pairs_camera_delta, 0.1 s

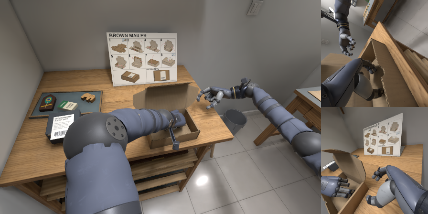R 217 -22 780, -75 66 3, -54 -63 55, 52, tips 15 13 124, 24 80 125, 6 80 125, -10 40 66, -21 39 60. L 58 97 752, -24 36 90, -89 28 -35, 52, tips 15 -13 124, 24 -80 125, 7 -80 125, -9 -40 66, -22 -39 60. Base. Camera 1437, 11 -71 -70

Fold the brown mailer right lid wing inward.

R: position x=-25 y=+1 z=-1 rotation rx=-0.1 ry=-0.1 rz=+0.0 grip=-1 thumb thumb_x=+0 thumb_y=+0 thumb_z=+0 index index_x=+0 index_y=+0 index_z=+0 ring ring_x=+0 ring_y=+0 ring_z=+0 little little_x=+0 little_y=+0 little_z=+0 | L: position x=-3 y=+7 z=+6 rotation rx=-0.6 ry=+0.0 rz=-0.1 grip=-1 thumb thumb_x=+3 thumb_y=+0 thumb_z=+1 index index_x=+0 index_y=+1 index_z=+0 middle middle_x=+0 middle_y=+0 middle_z=+0 ring ring_x=+0 ring_y=+0 ring_z=-1 little little_x=+0 little_y=+0 little_z=-1 | base forward=+0 left=+0 turn_left=+0.0
